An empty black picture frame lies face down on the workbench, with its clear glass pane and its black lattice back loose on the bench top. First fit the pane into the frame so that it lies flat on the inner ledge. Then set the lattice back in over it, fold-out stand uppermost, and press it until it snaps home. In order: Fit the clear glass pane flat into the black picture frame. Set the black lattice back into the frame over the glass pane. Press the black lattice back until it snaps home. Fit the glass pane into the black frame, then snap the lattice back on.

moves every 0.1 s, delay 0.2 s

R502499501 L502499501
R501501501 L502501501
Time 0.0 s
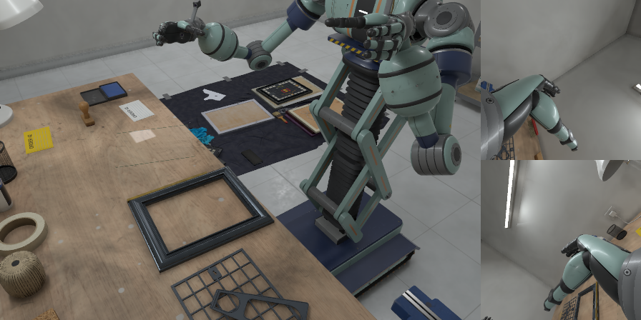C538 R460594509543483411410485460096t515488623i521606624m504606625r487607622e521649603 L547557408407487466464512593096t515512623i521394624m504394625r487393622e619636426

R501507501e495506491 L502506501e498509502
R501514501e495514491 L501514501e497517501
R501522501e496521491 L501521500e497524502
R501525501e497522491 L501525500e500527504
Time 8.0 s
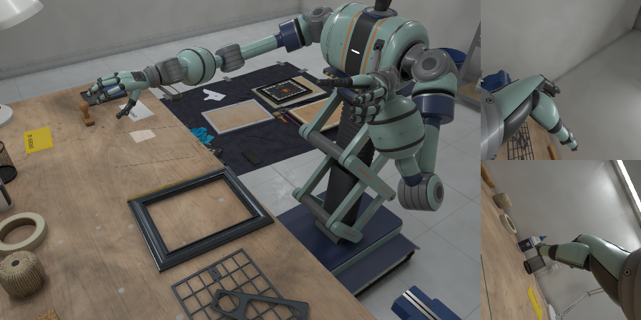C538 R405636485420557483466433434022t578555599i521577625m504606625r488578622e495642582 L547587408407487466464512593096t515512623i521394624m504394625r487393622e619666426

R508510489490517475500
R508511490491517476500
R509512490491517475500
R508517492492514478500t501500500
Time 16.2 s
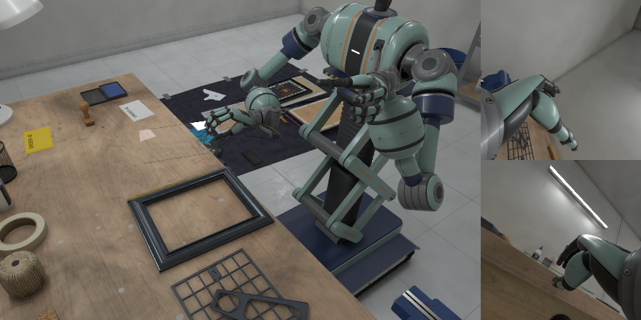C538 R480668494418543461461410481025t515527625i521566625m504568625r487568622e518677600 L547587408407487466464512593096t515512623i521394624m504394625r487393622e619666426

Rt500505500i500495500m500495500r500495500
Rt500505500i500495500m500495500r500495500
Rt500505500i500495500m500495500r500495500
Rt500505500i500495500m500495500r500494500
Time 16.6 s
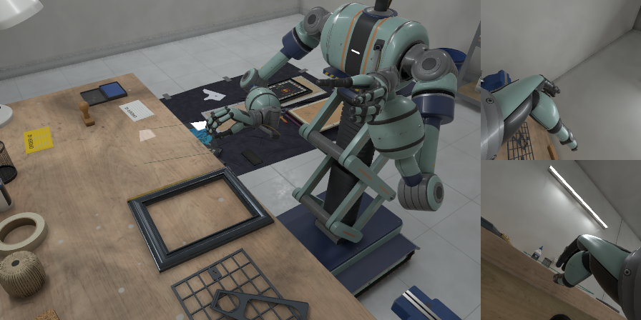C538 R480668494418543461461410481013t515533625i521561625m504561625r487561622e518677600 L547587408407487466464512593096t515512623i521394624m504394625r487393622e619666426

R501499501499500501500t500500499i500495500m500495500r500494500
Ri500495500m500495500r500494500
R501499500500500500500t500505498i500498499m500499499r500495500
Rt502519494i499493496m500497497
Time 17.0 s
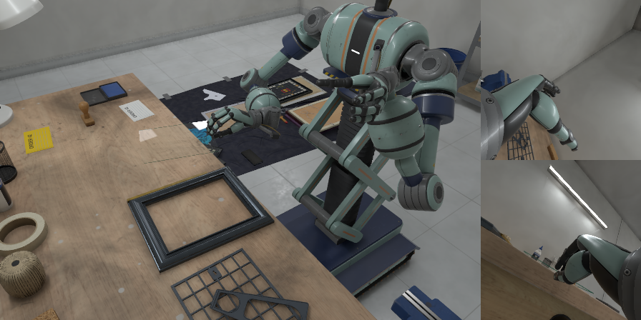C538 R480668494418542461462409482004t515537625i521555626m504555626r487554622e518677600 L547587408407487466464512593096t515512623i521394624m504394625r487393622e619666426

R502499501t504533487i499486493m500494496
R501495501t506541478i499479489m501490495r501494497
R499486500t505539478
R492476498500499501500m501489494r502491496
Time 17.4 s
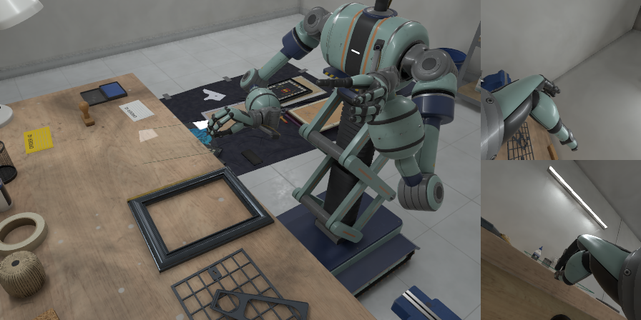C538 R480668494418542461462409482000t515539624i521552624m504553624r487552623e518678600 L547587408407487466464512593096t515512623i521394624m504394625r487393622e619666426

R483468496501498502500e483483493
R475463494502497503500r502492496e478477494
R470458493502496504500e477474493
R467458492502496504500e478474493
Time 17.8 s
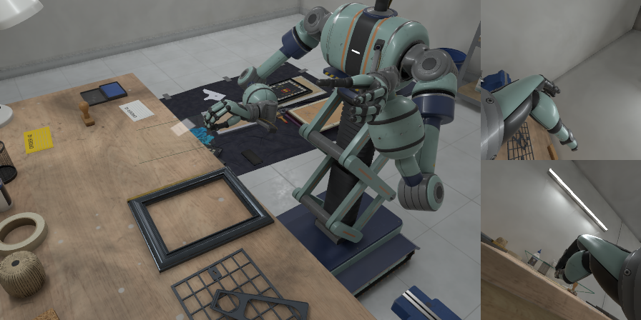C538 R476659493418541461464409480000t515541624i520552624m505552624r488550622e515674600 L547587408407487466464512593096t515512623i521394624m504394625r487393622e619666426

R466456492503496504500i500478488r501494497e478472492
R469455493503496504500e480472492
R471452493502497504500t504535480i499476487r500496498e482472490
R480453489500497503500e484474484
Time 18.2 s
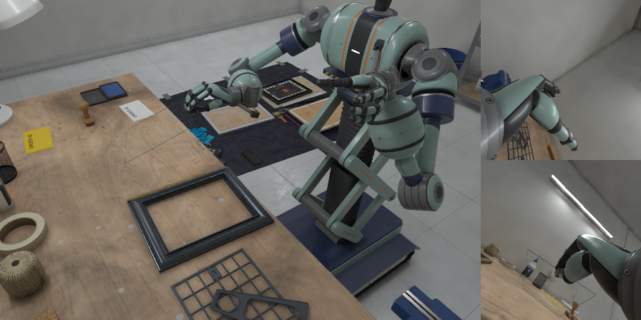C538 R462642489418538458470408474000t516543623i520554625m505552624r488548621e505663599 L547587408407487466464512593096t515512623i521394624m504394625r487393622e619666426

R496458480499496501500i499474486
R511468469499495500500
R522479460498494500500t501532481
R529488456498493499500e502498456
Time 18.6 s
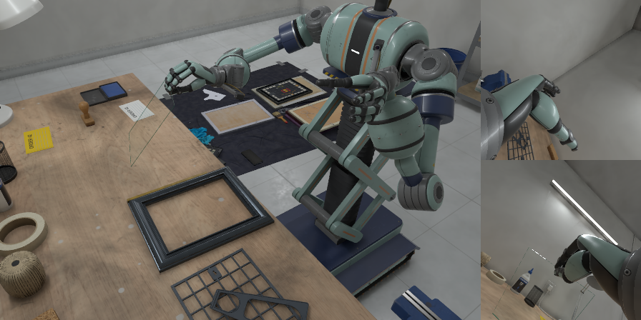C538 R453623483419536454475408471000t518544623i521556626m505552624r487548621e498651594 L547587408407487466464512593096t515512623i521394624m504394625r487393622e619666426

R531491454498492499500i499472485r501497499e504497456
R530490455498493499500e506497456
R530492454499494499500e509497454
R529492454500495499500e511494454
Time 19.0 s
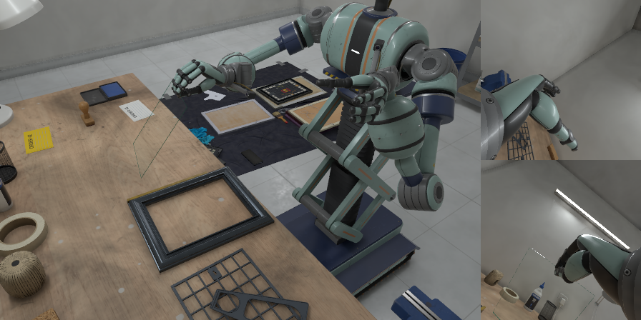C538 R464617464425537446476407471000t518544623i520556626m505552624r487548621e498650577 L547587408407487466464512593096t515512623i521394624m504394625r487393622e619666426

R529491453500495498500e513491455
R528491454500496498500e516489454
R527491454501497498500t500531482m499489494e519488454
R525492457501497498500e520487457
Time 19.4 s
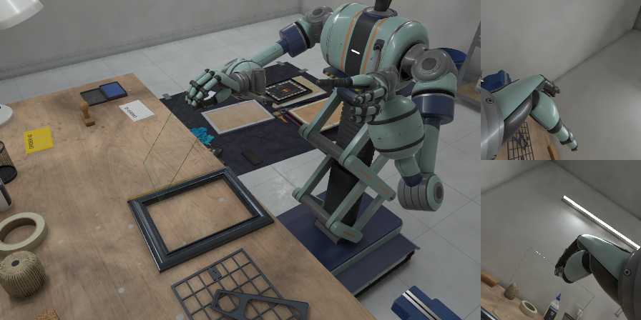C538 R475614443430539440475408469000t518544623i520556626m505552624r488548621e502647558 L547587408407487466464512593096t515512623i521394624m504394625r487393622e619666426

R521494464501498498500e518487464
R517494472501499498500e515487473
R511496483501499499500e510488480
R507496491e505490490
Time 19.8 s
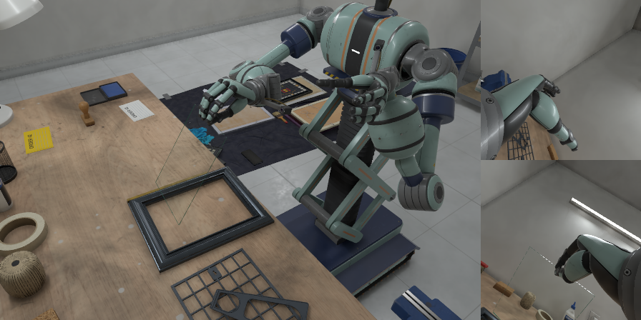C538 R485611424434543438473410466000t517544623i520556626m502551624r488548621e509641540 L547587408407487466464512593096t515512623i521394624m504394625r487393622e619666426

R504497498500500500500t499531482m503491494
hold
hold
R501499501
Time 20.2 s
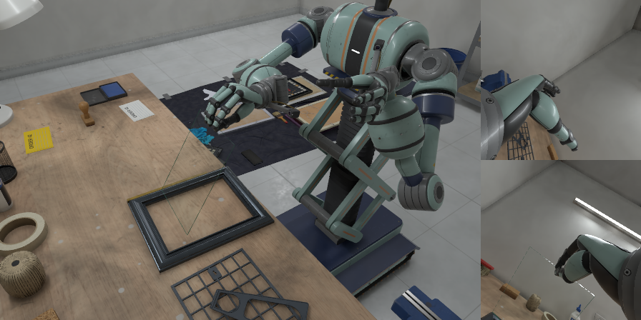C538 R488611418435544438472411465000t517544623i520556626m502552624r488548621e512637535 L547587408407487466464512593096t515512623i521394624m504394625r487393622e619666426

Rt498530482i498471484m501490494r500498498
hold
R499500501499499501500r501497498
R493504499498498502500t497530483i497472485r502494497
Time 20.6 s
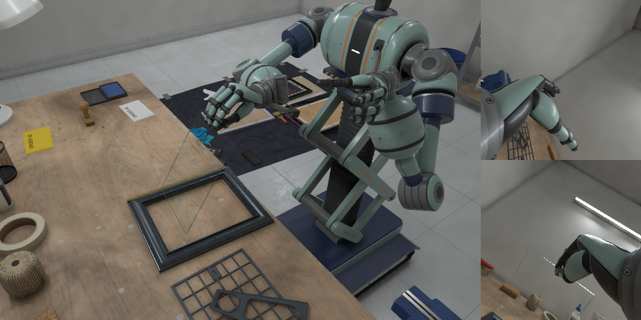C538 R488611418435545438472411465000t517544623i521556626m504552624r488548621e512637535 L547587408407487466464512593096t515512623i521394624m504394625r487393622e619666426

R487507497497498502500
R486508496497498503500
R489506497497498503500
R493504499498498502500
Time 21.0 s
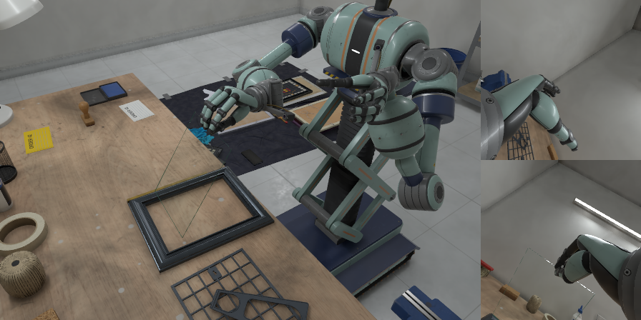C538 R485613417436542436474410466000t517544623i522556626m504552624r488549621e511639536 L547587408407487466464512593096t515512623i521394624m504394625r487393622e619666426

R496501500
hold
R502498501499500500500
hold
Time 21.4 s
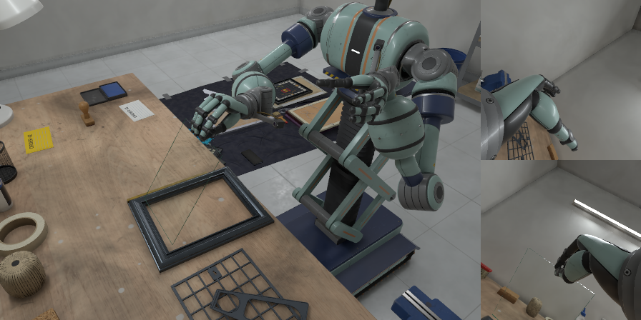C538 R481615416437539433477408468000t517544623i522556626m504552624r488549621e511640537 L547587408407487466464512593096t515512623i521394624m504394625r487393622e619666426

Rt496530483i497472484r500495497
hold
hold
hold
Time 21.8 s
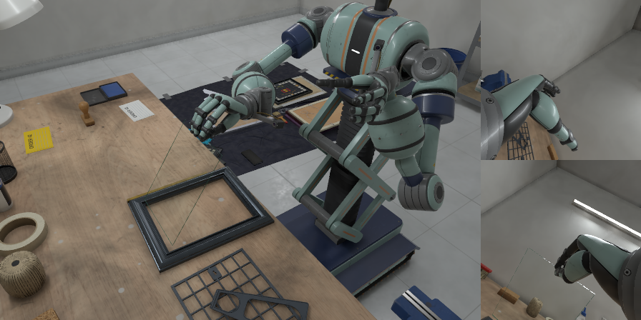C538 R481615415437539433476408468000t517544623i522556626m504552624r488549621e511640537 L547587408407487466464512593096t515512623i521394624m504394625r487393622e619666426

hold
R502498503
Rt495530483i497471484m501489494
hold
hold
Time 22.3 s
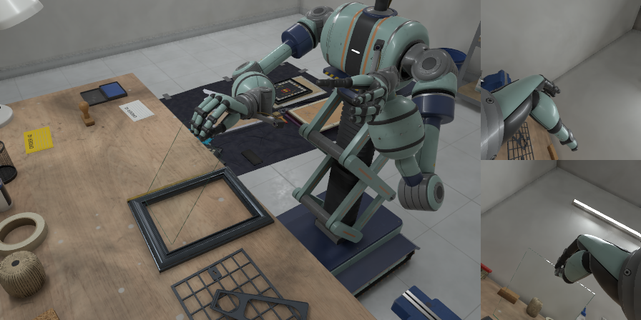C538 R481615416437539433476408468000t517544623i521556626m504552624r487549621e511640537 L547587408407487466464512593096t515512623i521394624m504394625r487393622e619666426

R501503503498501500500
R501508504496502499500
R501508503497502499500
R501506502t495530484m503489493
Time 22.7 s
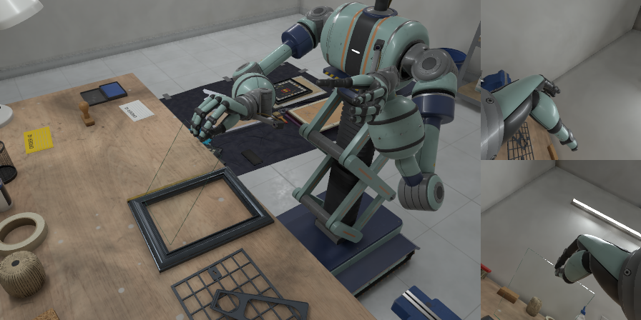C538 R480617416436539433475408470000t516544623i521556626m502551624r487549621e512641537 L547587408407487466464512593096t515512623i521394624m504394625r487393622e619666426

R501503502500500501500
R500500503501500501500
R500498504
R500498504501500501500t494530483m504488493r501495498
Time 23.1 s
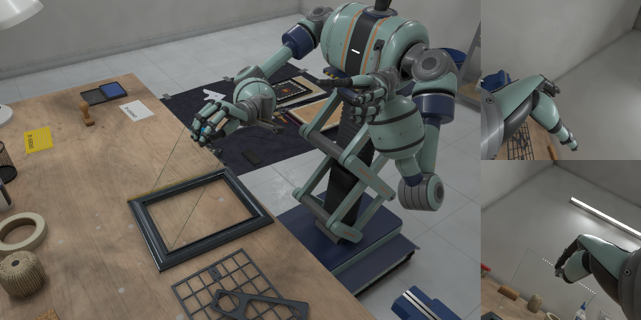C538 R480620417436538433475408471000t516543623i521556626m501551624r487549621e513644537 L547587408407487466464512593096t515512623i521394624m504394625r487393622e619666426

R502500500502500502500
R504500497503500503500e502493493
R503500495503500503500i497471483m504488492r501497499e502490491
R499499494502501502500e502487491
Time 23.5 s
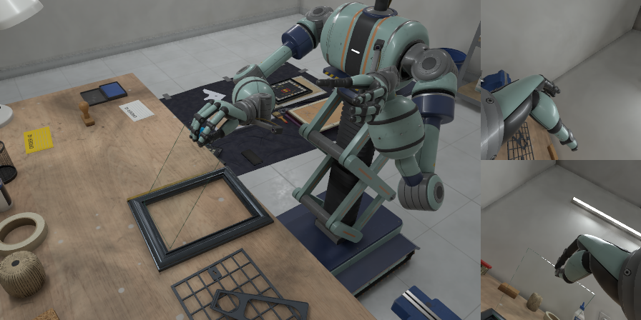C538 R480620417435539435476408469000t516543623i521556626m501551624r487548621e512644538 L547587408407487466464512593096t515512623i521394624m504394625r487393622e619666426

R498500495501500501500e502488492
R498500497e502491493
R498500500500500501500e502495495
R501501502
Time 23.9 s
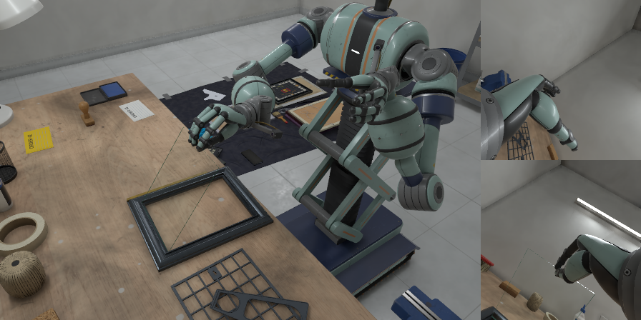C538 R479621414435540436477409466000t516543623i521556626m501551624r487549622e512639536 L547587408407487466464512593096t515512623i521394624m504394625r487393622e619666426

R508506506501501499500
R516513509502502496500
R521519512502503494500
R523524513502504494500
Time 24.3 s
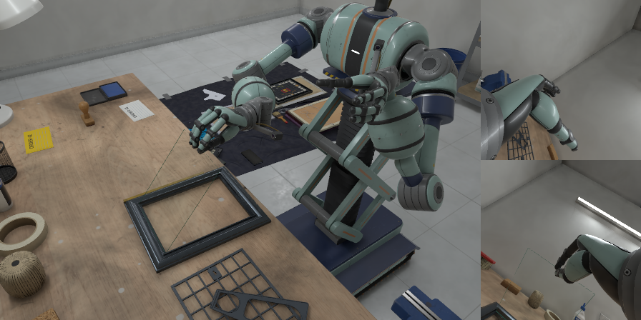C538 R481624415434542437476410465000t516543623i521555625m501551624r487549622e511639537 L547587408407487466464512593096t515512623i521394624m504394625r487393622e619666426

R523529512503504493500e509516499
R521532511503504492500e509515499
R517531510503504493500t495533481i498474485r501497498
R514531508503503493500
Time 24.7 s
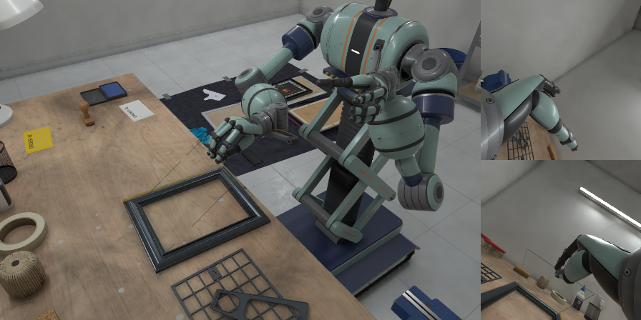C538 R490635420436551442465414463000t515542624i521553624m502551623r487549622e514647538 L547587408407487466464512593096t515512623i521394624m504394625r487393622e619666426

R511529506502503493500t496534481i498476487r501496498e506507498
R508526505501503494500r501494497e502500498
R505519504501502496500t497536480i499479488e501499498
R503513503501501496500t498538479r501496498
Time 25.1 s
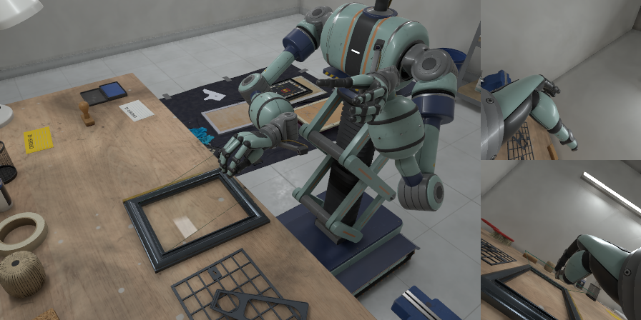C538 R495649422439559447454419463000t513539624i520550624m502551623r487549622e517653539 L547587408407487466464512593096t515512623i521394624m504394625r487393622e619666426

R502506502501501497500
hold
R501499501i499482490r501495498
hold
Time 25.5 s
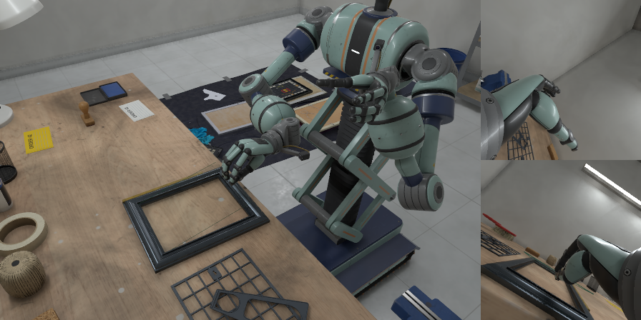C538 R496654423440562449451421463000t513538625i520549623m501552623r488549622e517653539 L547587408407487466464512593096t515512623i521394624m504394625r487393622e619666426

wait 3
R500500501t499539478r501496498
hold
R501500501500500498500
hold
hold
Rt500501500i500508501m498509501r500510501
